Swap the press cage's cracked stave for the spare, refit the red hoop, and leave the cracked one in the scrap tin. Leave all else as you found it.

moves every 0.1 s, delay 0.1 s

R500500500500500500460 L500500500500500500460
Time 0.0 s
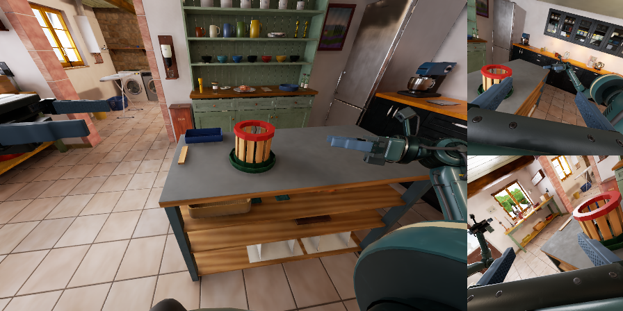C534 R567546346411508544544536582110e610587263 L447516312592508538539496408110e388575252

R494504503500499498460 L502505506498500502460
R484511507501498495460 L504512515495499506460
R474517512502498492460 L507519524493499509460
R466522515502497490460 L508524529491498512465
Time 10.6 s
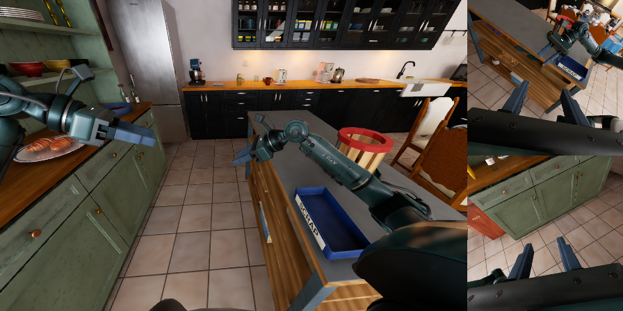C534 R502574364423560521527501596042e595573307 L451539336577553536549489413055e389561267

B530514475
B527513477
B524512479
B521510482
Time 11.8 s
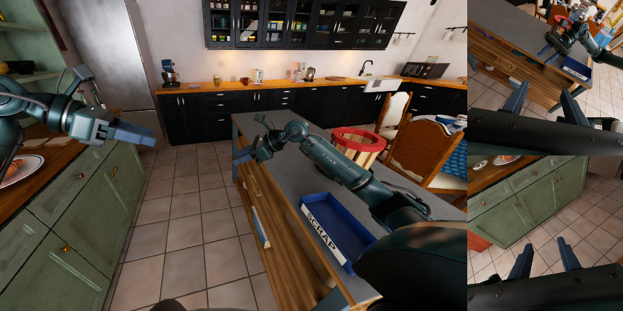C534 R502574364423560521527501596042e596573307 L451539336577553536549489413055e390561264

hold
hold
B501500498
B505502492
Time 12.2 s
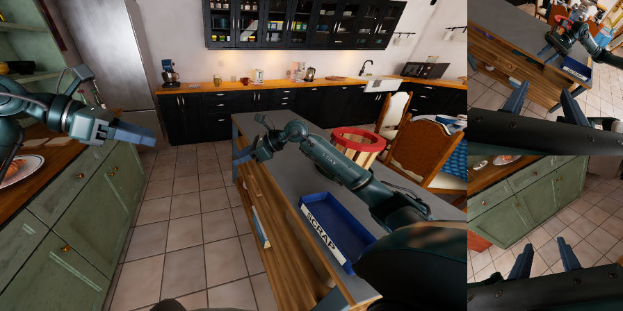C534 R502574364423560521527501596042e595573307 L451539336577552537549489413055e390561265

B512504482
B521507471
B528509461
B534510451
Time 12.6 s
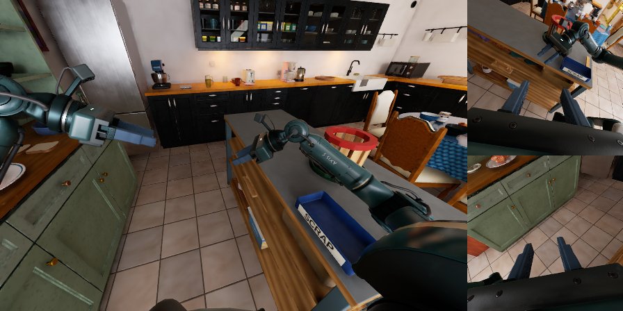C534 R502574364423560521527501596042e595573307 L451539336577553537549489414055e390561265

B539512443
B544513436
B548514431
B552514426
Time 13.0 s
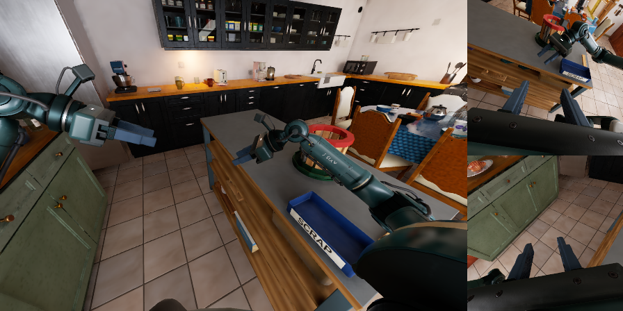C534 R502574364423560521527501596042e596573307 L451539336577552536549489413055e390561265

B554515423
B554515422
B554515422
B553514424
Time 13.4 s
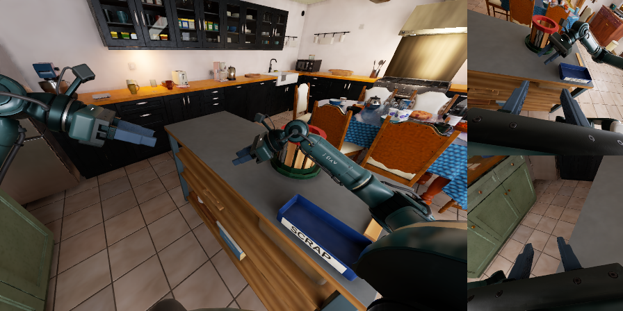C534 R502574364423560521527501596042e596573307 L451539336577552536549489413055e390561265

B551514427
B547513432
B543512438
B538511445
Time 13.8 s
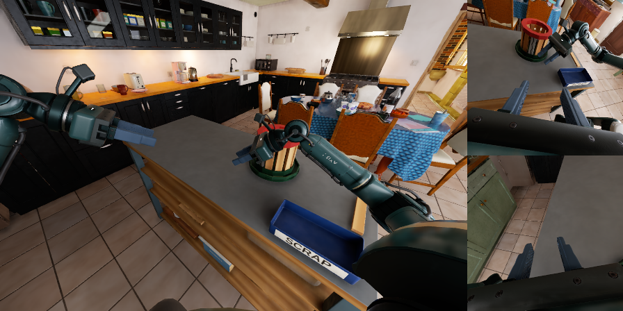C534 R502574364423560521527501596042e596573307 L451539336577553536549488413055e390561265

B532510453
B525508463
B518506473
B511503484
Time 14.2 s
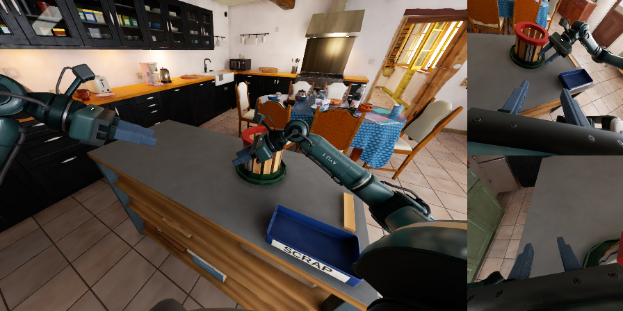C534 R502574364423560521527501596042e596573306 L451539336577553536549488413055e390561264

B504502493
B501502495
B502506490
B504510482
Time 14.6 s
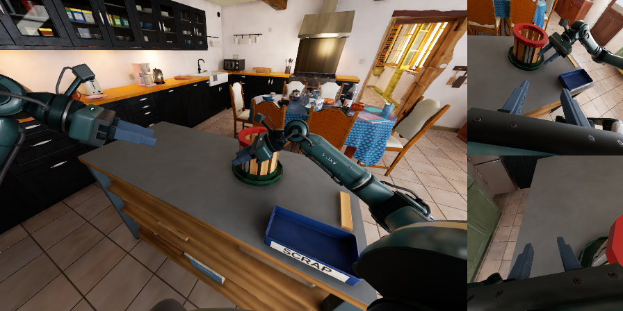C534 R502574364423560521527501596042e595573307 L451539336577553537549489413055e390561265

B506514474
B508517466
B510520460
B512523454
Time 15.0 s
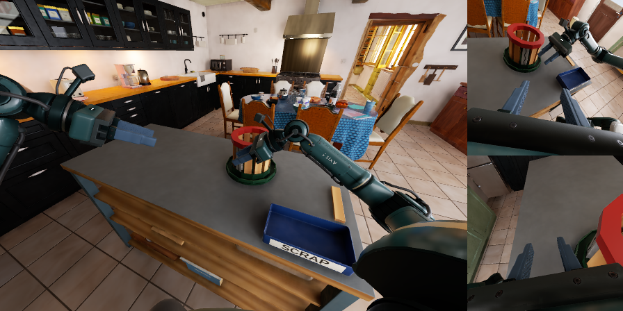C534 R502574364423560521527501596042e595573307 L451539336577553536549489413055e390561265

B513527448
B514529443
B515531439
B516533435
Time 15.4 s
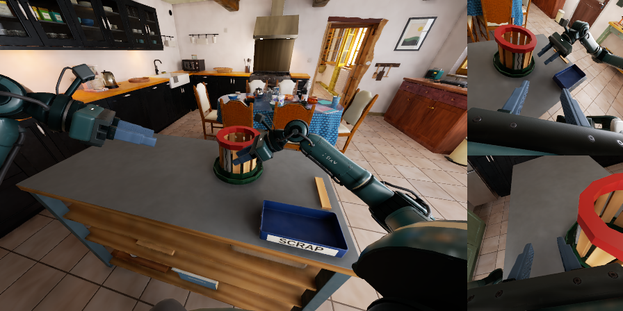C534 R502574364423560521527501596042e595573307 L451539336577553536549489413055e390561265

B517534432
B518535429
B518536427
B518537426
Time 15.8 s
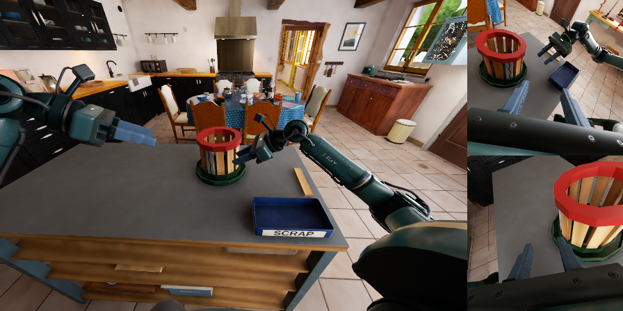C534 R502574364423560521527501596042e595573307 L451539336577553536549489413055e390561265

B519537427
B519537427
B518536428
B517535430
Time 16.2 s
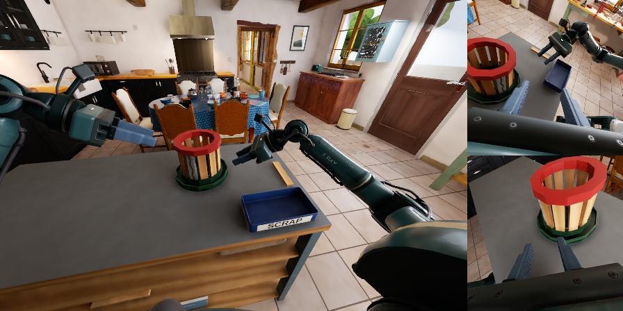C534 R502574364423560521527501596042e596573307 L451539336577553536549489413055e390561265

B517534434
B516532437
B515529441
B513527446
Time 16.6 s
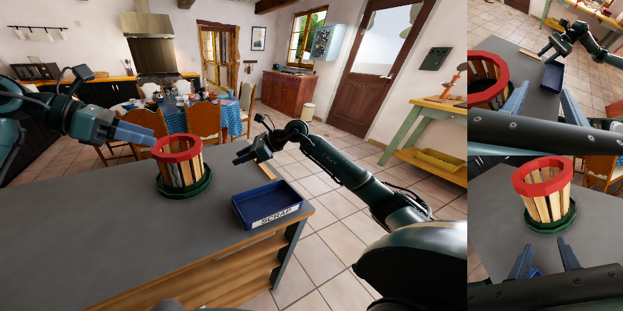C534 R502574364423560521527501596042e596573307 L451539336577553536549489413055e390561265

B511525452
B510522457
B509518464
B507515471
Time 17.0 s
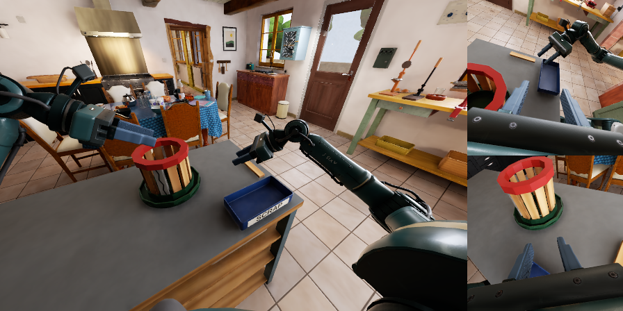C534 R502574364423560521527501596042e596573307 L451539336577552536549489413055e390561265

B505511478
B503508485
B501504492
hold
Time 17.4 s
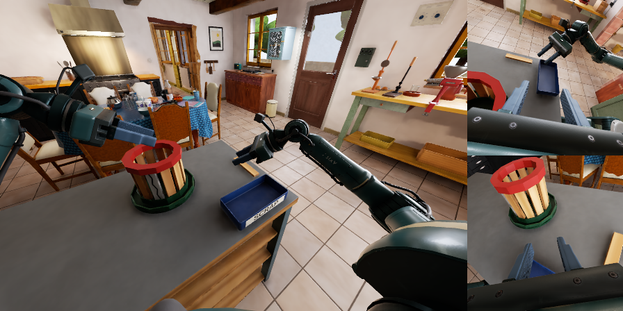C534 R502574364423560521527501596042e596573307 L451539336577553536549489413055e390561265

hold
hold
hold
R488498497500498497500 L496505504498499504500
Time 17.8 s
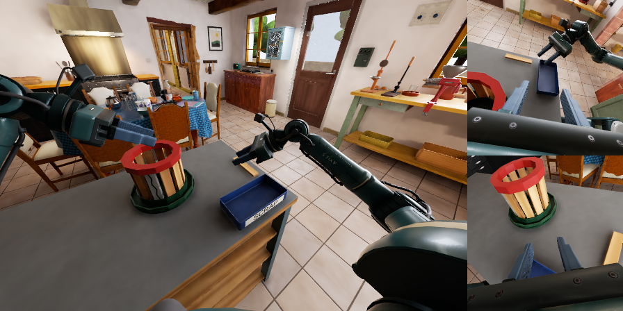C534 R502574364423560521527501596042e595573307 L451539336577553536549489413055e390561265

R474495495501495494500 L493511508496497508500
R462493493501493491500 L489516511494496511500
R457492491501492489500 L487519513493496513500
R458492491501492489500 L486520514493495515500
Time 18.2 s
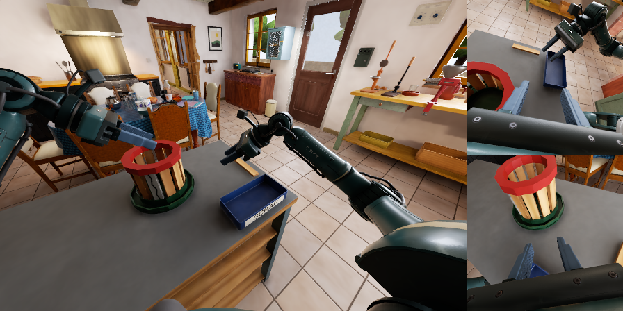C534 R487571361429569515518497598042e581570317 L447546340566567535555490417055e390556267

R463493492500493491500 L485521515493494515500
R473495494500495494500 L485521515493494515500
R483497496500497496500 L485521514493495516500
R493498499 L487518513494495515500
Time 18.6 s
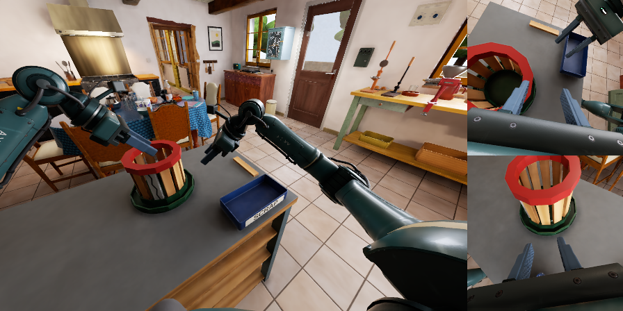C534 R475569358436576509509496599042e568565324 L440555347545583531563495423055e393550271

L488515511495495512500
R500500500 L491510508497496508500
L494506505498498505500
hold
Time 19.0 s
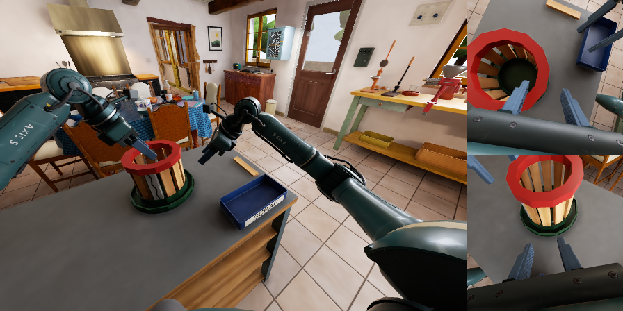C534 R474569358436576509509496599042e567565324 L436560350532590529568499426055e395546274

L500501500500500501500
L500500500
hold
L500501501
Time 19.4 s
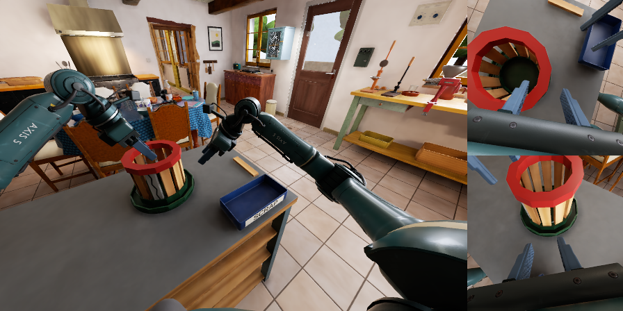C534 R474569358436576509509496599042e567565324 L436560350531591529568500426055e395546274

L502507502
L504514504500500500486
L505520506
L506522507
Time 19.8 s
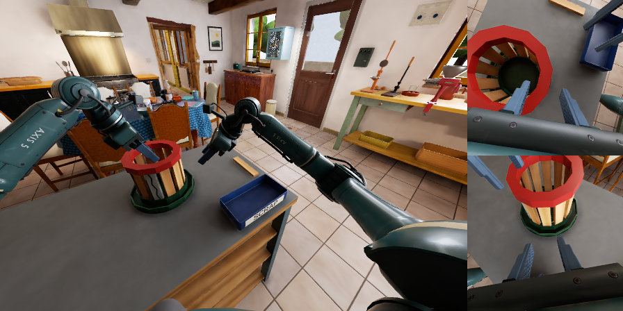C534 R474569358436576509509496599042e567565324 L437566352531591529568500426043e396549274

L506520507
L505518506
L504515505
L504512504
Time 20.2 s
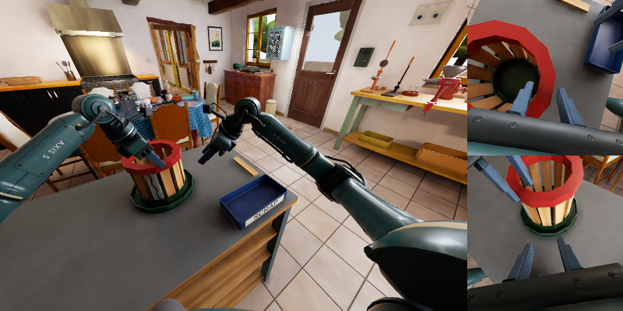C534 R474569358436576509509496599042e567565324 L439573354531591529567500426041e397552275

L503508503
L502504501
L501502500
hold
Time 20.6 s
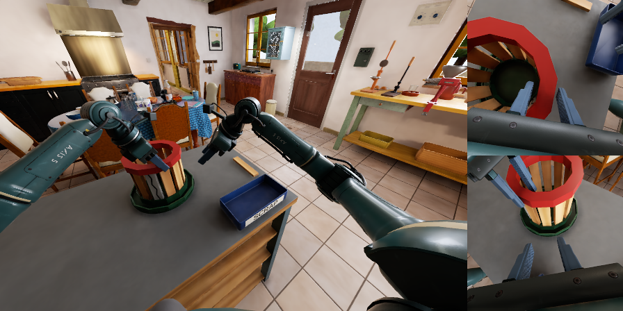C534 R474569358436576509509496599042e567565324 L441576355531591529567500426041e398553275

hold
L500499500500500500460
L500499500500500500460
L500500500500500500460
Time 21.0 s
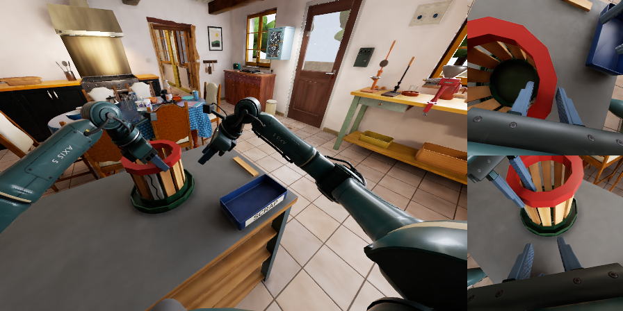C534 R474569358436576509509496599042e567565324 L441576355531591529567500426030e398553275

hold
hold
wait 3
L499495500
L499489500
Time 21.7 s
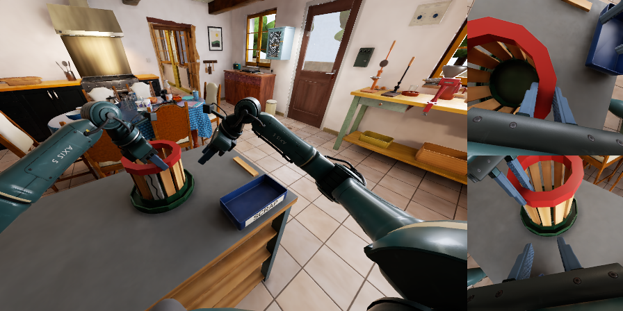C534 R474569358436576509509496599042e567565324 L441576355531591529567500426025e398553275

L500481500
L499477500501500501500
L491475498
R498500499500499500500 L482478496
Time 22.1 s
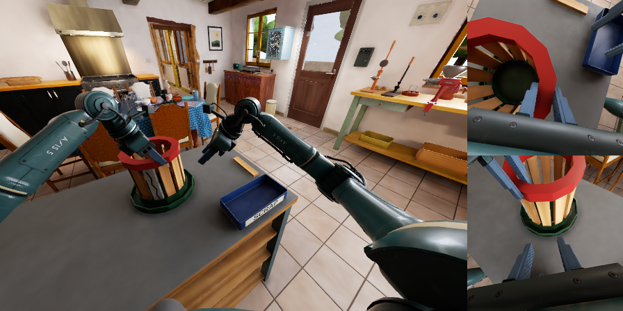C534 R474569358436576509509496599042e567565324 L440568355531591527568499426025e398548276

R488498497500497497500 L471484494502500501500
R475495495500495494500 L463490492
R462492492500492492500 L455494491e484501486
R455491490500491491500 L453497491e485501486
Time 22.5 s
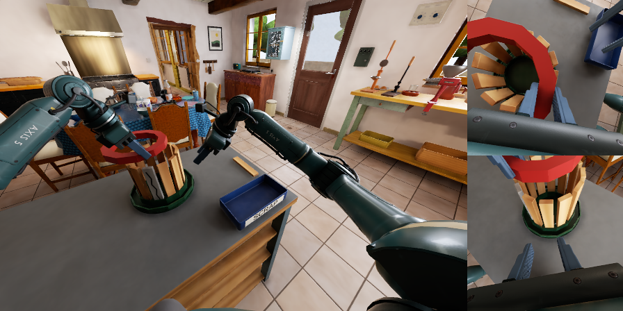C534 R467568357440580505503496600042e556560328 L426562352531591528567500426025e392546271

R452490490500490490500 L457499492
R451490489499489490500 L463498492
R455490490499490491500 L474498494
R462491492499492493500 L484498497
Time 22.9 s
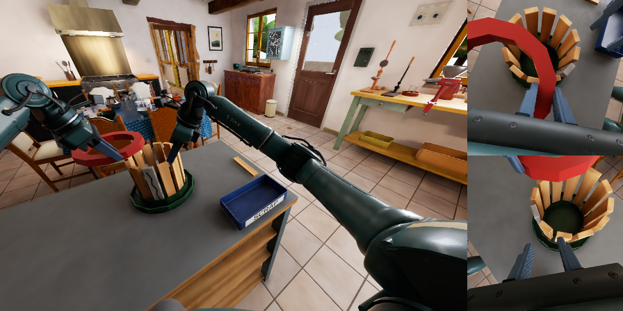C534 R446564352453588495486498599042e531547328 L409562349531591528568500426025e387546266

R473494495500494495500 L493498499
R484497497500496497500
R493498498
R498499499500500500500 L500499500
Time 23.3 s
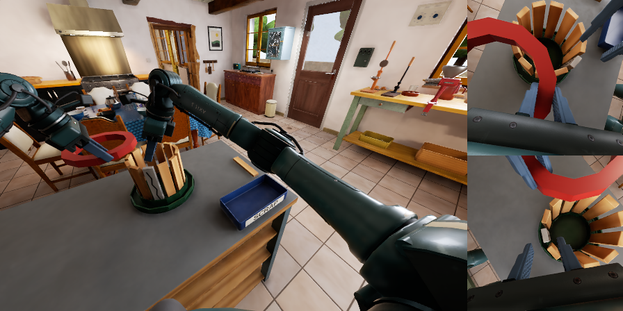C534 R435561350460591491478500598042e519540324 L406562348531591528568500426025e386545266

L500499500501500501500
hold
R500501500500500500488
R499507500
R498515499
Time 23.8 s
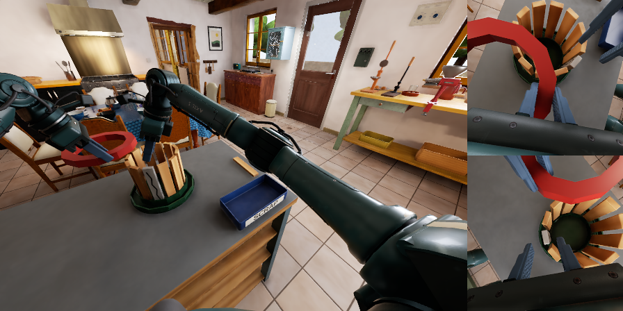C534 R435563350460591491478500598032e519540324 L406562348531591528568500426025e386545266

R496520499
R496522499500501499500
R495520498
R495517498
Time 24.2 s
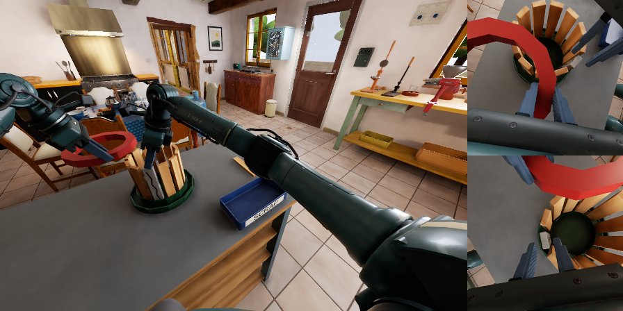C534 R433572350461592491479501598030e519545323 L406562348531591528568500426025e386545266

R495513499
R496510499
R497506499
R499504499
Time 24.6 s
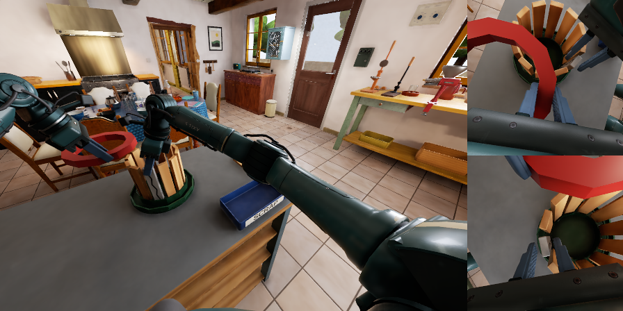C534 R431576349461592491479501598030e518546323 L406562348531591528568500426025e386545266

R500502500
hold
R500499500
R500499499500500500478
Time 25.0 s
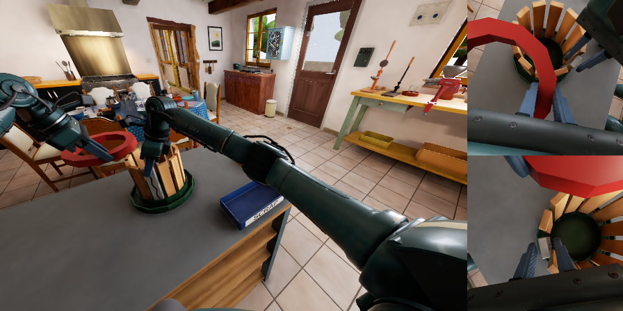C534 R431577349461591491479500598030e517547323 L406562348531591528568500426025e386545266

hold
hold
hold
hold
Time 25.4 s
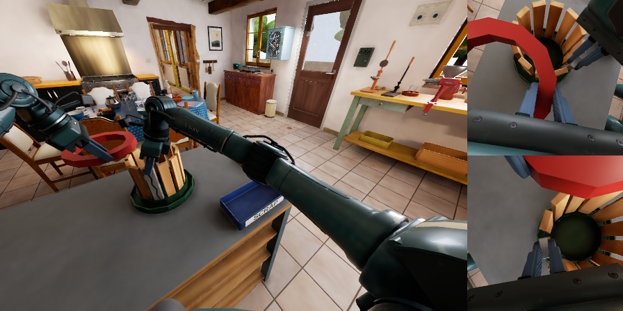C534 R431577349461591491479501598012e517547323 L406562348531591528568500426025e386545266

hold
R500500500500500500496
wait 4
R500494500
R500488500e497498498
R500483499e498493499
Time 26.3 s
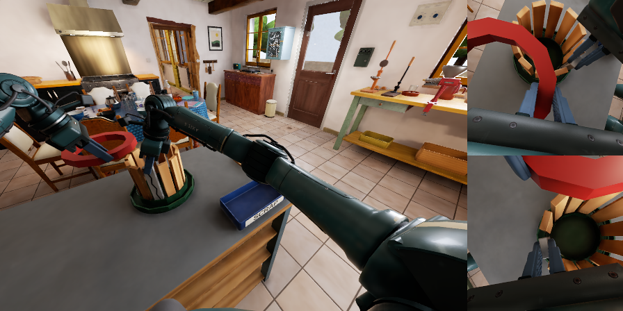C534 R431574349461591491479501598012e517546322 L406562348531591528568500426025e386545266

R501481497e499492500
R502478493e501491501
R504479487
R509481484502499499500
